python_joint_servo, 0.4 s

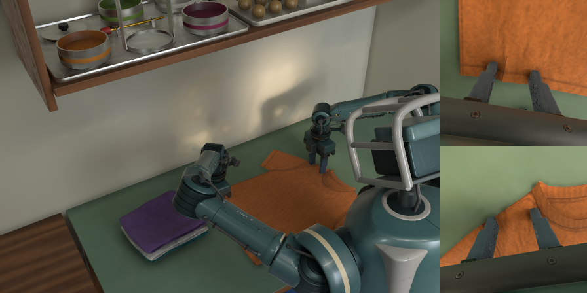R joints 110 33 -124 84 -70 70 -46, 528 -203 14, 0 0 -100, -100 2 0, 45. L joints 109 29 -124 80 -68 70 -50, 542 190 15, 1 0 -100, -100 4 -1, 45. Torso joints 260. Base. Camera -451 717 1075, 70 -39 -59, -51 -86 -4
right.servo_j([1.920, 0.568, -2.165, 1.466, -1.220, 1.226, -0.798])
right.gripper.move(0.045)
left.servo_j([1.906, 0.512, -2.163, 1.398, -1.193, 1.219, -0.876])
left.gripper.move(0.045)
torso.move(0.260)
base.move(0.000, 0.000, 0.000)

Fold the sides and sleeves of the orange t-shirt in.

right.servo_j([1.913, 0.567, -2.167, 1.461, -1.222, 1.221, -0.802])
right.gripper.move(0.037)
left.servo_j([1.898, 0.510, -2.164, 1.390, -1.194, 1.214, -0.881])
left.gripper.move(0.038)
